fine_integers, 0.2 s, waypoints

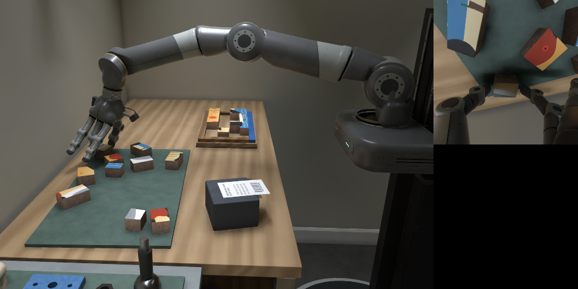R 889 -126 47, 26 -5 -97, 33 94 4, 60, tips 0 -43 176, 30 125 157, 0 40 178, -30 122 159. Base. Camera 457 1046 527, 5 -93 -37, -100 -5 0
88923,-12637,4727,4889,28371,-18,6004,0,-4285,17593,3034,12475,15688,0,4049,17825,-3034,12241,15906,0,0,0

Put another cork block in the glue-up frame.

88928,-12634,4738,4886,28369,-19,5026,0,-3837,17593,3034,12442,15725,0,3601,17825,-3034,12442,15705,1,0,-1
